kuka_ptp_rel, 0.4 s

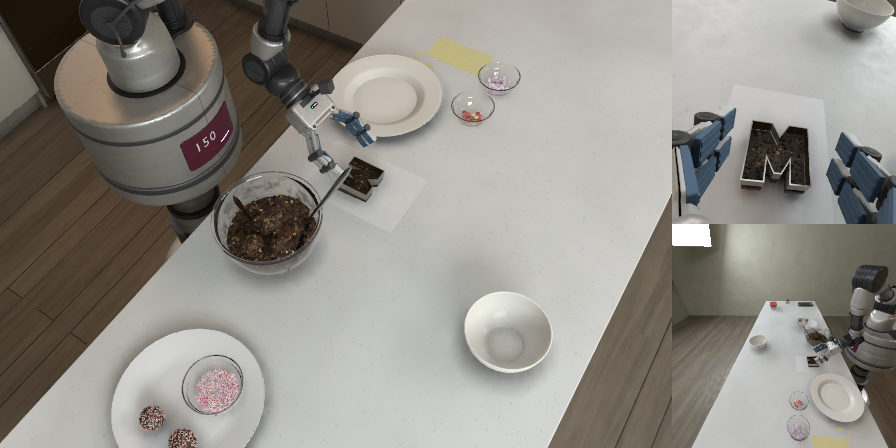R joints -33 57 142 -150 68 12, 439 122 984, 79 -5 -61, -6 -100 0, 95. Torso joints 216. Camera 982 -589 2027, -37 43 -82, 83 56 -8

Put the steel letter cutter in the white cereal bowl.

PTP_REL {A1 2.31, A2 5.30, A3 -6.17, A4 -1.13, A5 -0.52, A6 -0.95}
GRIP(95.0)
